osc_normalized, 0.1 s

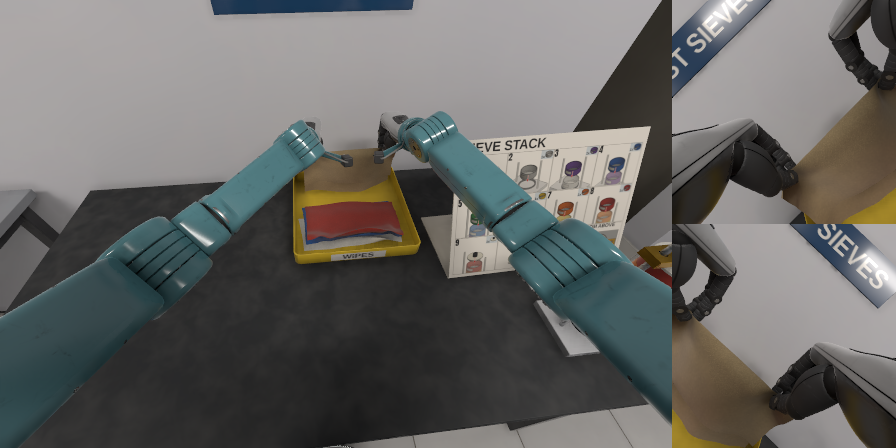R 769 -118 952, 43 9 -90, 88 16 44, 0, tips 15 37 125, 21 49 125, 4 48 125. L 756 53 947, 44 2 -90, -90 -3 -44, 0, tips 15 -38 124, 20 -51 125, 4 -51 125. Base. Head 0 48. Camera 150 0 1352, 67 0 -74, 0 -100 0

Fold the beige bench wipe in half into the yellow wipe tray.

[0.012, 0.002, -0.051, 0.000, 0.000, 0.000, 1.00, 0.000, 0.000, 0.000, 0.000, 0.000, 0.000, 0.000, 0.000, 0.000, -0.007, 0.000, -0.050, 0.000, 0.000, 0.000, 1.00, 0.000, 0.000, 0.000, 0.000, 0.000, 0.000, 0.000, 0.000, 0.000, 0.000, 0.000, 0.000, 0.000, 0.000]
